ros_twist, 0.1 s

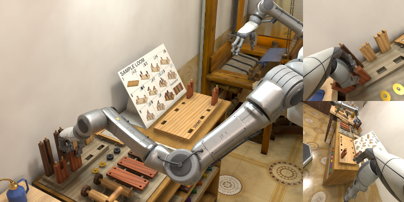R 648 -269 1003, 0 0 -100, 13 99 0, 104, tips 9 -10 133, 26 112 135, 6 113 135, -10 43 72. L 588 740 862, 11 5 -99, -92 -39 -12, 23, tips 15 -31 134, 26 -70 136, 6 -70 135, -11 -43 71. Base. Camera -424 1069 1678, 71 -49 -51, -58 -81 -2

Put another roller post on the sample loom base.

right_twist: {linear: {x: 0.000, y: 0.000, z: 0.000}, angular: {x: 0.00, y: 0.00, z: 0.00}}
right_gripper: {position: 0.104}
right_thumb: {thumb_x: 0.000, thumb_y: 0.000, thumb_z: 0.000}
right_index: {index_x: 0.000, index_y: 0.000, index_z: 0.000}
right_middle: {middle_x: 0.000, middle_y: 0.000, middle_z: 0.000}
right_ring: {ring_x: 0.000, ring_y: 0.000, ring_z: 0.000}
left_twist: {linear: {x: -0.007, y: -0.002, z: -0.083}, angular: {x: 0.00, y: 0.00, z: 0.00}}
left_gripper: {position: 0.024}
left_thumb: {thumb_x: 0.000, thumb_y: 0.000, thumb_z: 0.000}
left_index: {index_x: 0.000, index_y: 0.000, index_z: 0.000}
left_middle: {middle_x: 0.000, middle_y: 0.000, middle_z: 0.000}
left_ring: {ring_x: 0.000, ring_y: 0.000, ring_z: 0.000}
cmd_vel: {linear: {x: 0.000, y: 0.000}, angular: {z: 0.00}}
